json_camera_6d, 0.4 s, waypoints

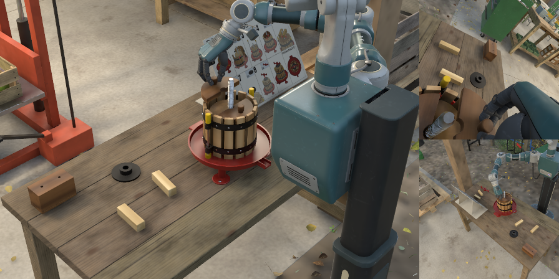R 13 -184 1907, 2 81 59, -92 25 -30, 12, tips 15 31 124, 24 59 126, 6 58 125, -10 43 56, -22 42 51. Base. Camera 1258, 0 -80 -59
{"arm": {"position": [0.013, -0.184, 1.907], "rotation": [0.393, 0.535, -0.748, -0.919, 0.250, -0.305], "gripper": 0.012, "thumb": [0.015, 0.031, 0.124], "index": [0.024, 0.059, 0.126], "middle": [0.006, 0.058, 0.125], "ring": [-0.010, 0.043, 0.056], "little": [-0.022, 0.042, 0.051]}, "base": [0.000, 0.000, 0.000]}

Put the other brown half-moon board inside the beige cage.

{"arm": {"position": [0.020, -0.171, 1.905], "rotation": [0.392, 0.535, -0.748, -0.920, 0.247, -0.305], "gripper": 0.000, "thumb": [0.016, 0.043, 0.120], "index": [0.023, 0.051, 0.123], "middle": [0.006, 0.054, 0.123], "ring": [-0.010, 0.043, 0.056], "little": [-0.021, 0.042, 0.051]}, "base": [0.000, 0.000, 0.000]}
